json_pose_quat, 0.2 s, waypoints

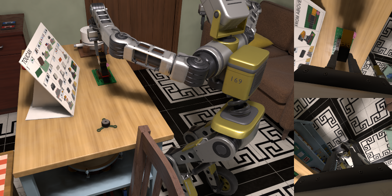R 269 -300 1026, 0 0 -100, -76 -65 0, 42. L 582 194 955, 0 0 -100, -49 -87 0, 31. Base. Camera -323 980 1509, 50 -65 -57, -78 -62 2
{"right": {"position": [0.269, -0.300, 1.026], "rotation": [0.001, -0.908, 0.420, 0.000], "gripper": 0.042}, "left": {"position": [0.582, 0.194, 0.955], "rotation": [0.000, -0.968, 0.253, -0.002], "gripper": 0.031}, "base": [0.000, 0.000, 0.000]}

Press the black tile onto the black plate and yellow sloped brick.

{"right": {"position": [0.271, -0.299, 1.026], "rotation": [0.001, -0.908, 0.420, 0.001]}, "left": {"position": [0.581, 0.195, 0.954], "rotation": [0.002, -0.969, 0.248, 0.007], "gripper": 0.019}}
